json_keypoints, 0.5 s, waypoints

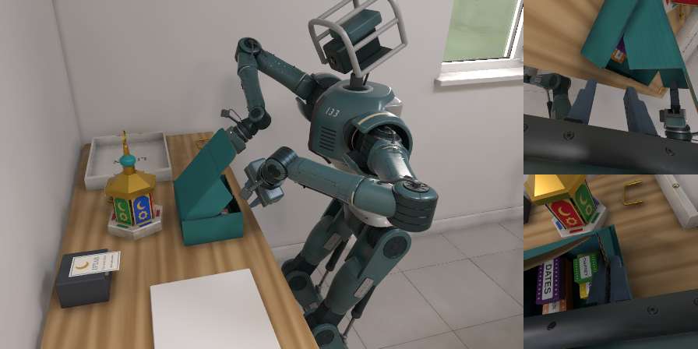R 459 -122 157, 80 4 -60, 2 -100 -3, 2. L 384 176 172, 25 -62 -74, 32 -67 67, 36. Base. Camera 571 1170 754, -19 -87 -45, -98 21 0
{"right": {"points": [363.4, -126.3, 228.8, 458.8, -110.9, 156.9, 459.3, -133.2, 156.2]}, "left": {"points": [354.6, 250.7, 261.4, 393.4, 157.1, 191.1, 375.3, 194.9, 153.4]}, "base": [0.0, 0.0, 0.000]}

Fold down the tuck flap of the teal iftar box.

{"right": {"points": [364.2, -126.5, 228.6, 459.1, -111.2, 155.7, 459.4, -134.8, 155.0]}, "left": {"points": [375.5, 266.7, 258.1, 404.9, 154.4, 216.5, 378.3, 177.8, 172.7]}}
